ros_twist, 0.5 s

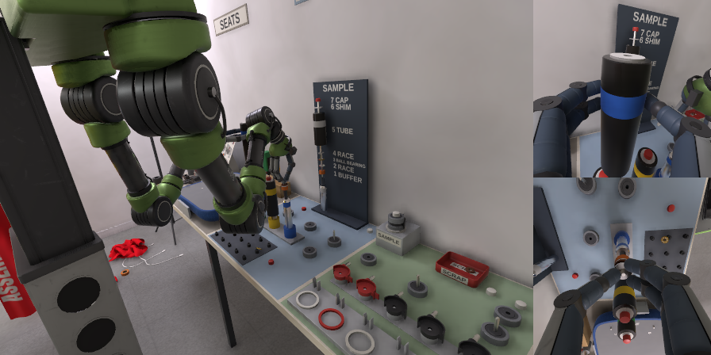R 567 42 256, 0 0 -100, -99 12 0, 5, tips 0 -10 145, 12 11 147, -12 12 147. L 581 237 400, 87 -50 0, -50 -87 0, 42, tips 0 30 145, 12 -29 145, -12 -29 145. Base. Camera -128 -654 624, 62 71 -34, 72 -69 -12

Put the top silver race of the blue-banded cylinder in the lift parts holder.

right_twist: {linear: {x: -0.036, y: 0.052, z: 0.022}, angular: {x: 0.00, y: 0.00, z: -0.04}}
right_gripper: {position: 0.000}
right_thumb: {thumb_x: 0.000, thumb_y: 0.000, thumb_z: 0.000}
right_index: {index_x: 0.000, index_y: 0.000, index_z: 0.000}
right_middle: {middle_x: 0.000, middle_y: 0.000, middle_z: 0.000}
left_twist: {linear: {x: 0.000, y: 0.000, z: 0.000}, angular: {x: 0.00, y: 0.00, z: 0.00}}
left_gripper: {position: 0.027}
left_thumb: {thumb_x: 0.000, thumb_y: 0.000, thumb_z: 0.000}
left_index: {index_x: 0.000, index_y: 0.000, index_z: 0.000}
left_middle: {middle_x: 0.000, middle_y: 0.000, middle_z: 0.000}
cmd_vel: {linear: {x: 0.000, y: 0.000}, angular: {z: 0.000}}
